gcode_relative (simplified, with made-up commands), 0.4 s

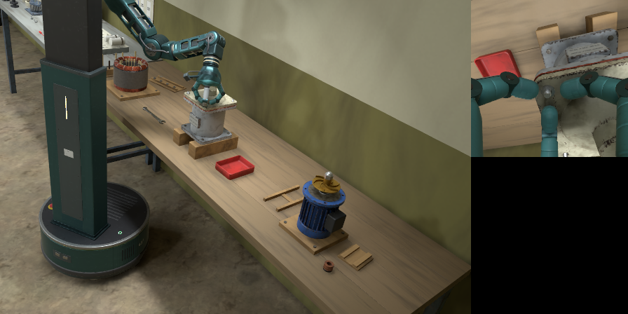R -7 -528 229, 0 0 -100, 96 30 0, 26, tips 0 -21 136, 18 11 136, -19 11 137. Base. Camera -1539 -1151 986, 82 25 -51, 37 -92 13

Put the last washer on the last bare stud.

G91 G1 X0.0 Y-0.5 Z21.1 A0.0 B0.0 C0.0 S26.0
